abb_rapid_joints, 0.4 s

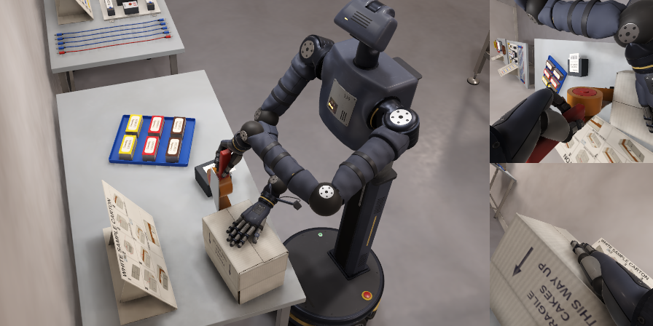R joints 28 13 -75 89 -28 -48 72, 496 96 135, 41 20 -89, 81 38 45, 30, tips 56 104 74, 27 144 97, 4 154 102, -18 145 97, -39 123 86. L joints 76 18 -80 100 67 -68 -53, 525 -60 354, 64 5 -77, 41 82 40, 12, tips 26 -34 123, 15 -64 126, 4 -59 124, -10 -39 109, -20 -30 92. Torso joints 869. Base. Camera 1052 1057 1648, -34 -62 -71, -89 46 2
T_ROB_R: MoveAbsJ [28.2,13.0,-75.4,89.2,-28.0,-48.0,71.9], vmax, fine, tool0;
T_ROB_R: g_MoveTo 29.8;
T_ROB_R: Set_thumb [55.9,103.9,74.4];
T_ROB_R: Set_index [26.7,143.5,96.5];
T_ROB_R: Set_middle [4.2,153.8,101.6];
T_ROB_R: Set_ring [-17.6,145.0,97.1];
T_ROB_R: Set_little [-39.4,123.0,85.5];
T_ROB_L: MoveAbsJ [75.8,17.9,-79.8,99.8,66.5,-68.2,-52.5], vmax, fine, tool0;
T_ROB_L: g_MoveTo 12.3;
T_ROB_L: Set_thumb [26.1,-34.1,123.4];
T_ROB_L: Set_index [14.9,-64.3,125.6];
T_ROB_L: Set_middle [4.3,-58.5,123.7];
T_ROB_L: Set_ring [-10.3,-39.2,109.0];
T_ROB_L: Set_little [-19.8,-29.7,91.9];
Set_torso [869.4];
Set_base [0.0,0.0,0.0];

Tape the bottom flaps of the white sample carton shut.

T_ROB_R: MoveAbsJ [28.9,12.7,-75.9,87.5,-24.6,-48.3,70.4], vmax, fine, tool0;
T_ROB_R: g_MoveTo 14.5;
T_ROB_R: Set_thumb [53.8,103.3,75.0];
T_ROB_R: Set_index [26.6,138.6,101.7];
T_ROB_R: Set_middle [4.5,146.4,109.5];
T_ROB_R: Set_ring [-16.7,139.0,103.1];
T_ROB_R: Set_little [-39.4,122.9,86.6];
T_ROB_L: MoveAbsJ [76.9,17.5,-80.0,98.8,68.0,-70.3,-53.7], vmax, fine, tool0;
T_ROB_L: g_MoveTo 0.4;
T_ROB_L: Set_thumb [14.2,-63.5,109.2];
T_ROB_L: Set_index [19.9,-37.7,115.2];
T_ROB_L: Set_middle [4.6,-52.1,121.4];
T_ROB_L: Set_ring [-8.6,-35.2,104.7];
T_ROB_L: Set_little [-18.5,-29.1,91.0];
Set_base [-0.1,0.0,0.0];
